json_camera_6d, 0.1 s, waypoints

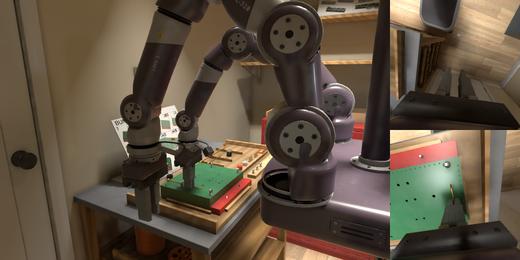R -19 180 957, 2 97 24, -54 22 -81, 3. L -99 175 613, 3 97 24, -44 23 -87, 20. Base. Camera 494, -3 -97 -24
{"right": {"position": [-0.019, 0.180, 0.957], "rotation": [0.842, 0.112, -0.528, -0.539, 0.219, -0.813], "gripper": 0.003}, "left": {"position": [-0.099, 0.175, 0.613], "rotation": [0.897, 0.079, -0.435, -0.441, 0.229, -0.868], "gripper": 0.020}, "base": [0.000, 0.000, 0.000]}

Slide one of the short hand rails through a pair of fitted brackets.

{"right": {"position": [-0.003, 0.182, 0.946], "rotation": [0.841, 0.095, -0.532, -0.539, 0.219, -0.813], "gripper": 0.000}, "left": {"position": [-0.099, 0.175, 0.613], "rotation": [0.896, 0.083, -0.435, -0.442, 0.221, -0.869], "gripper": 0.021}, "base": [0.000, 0.000, 0.000]}
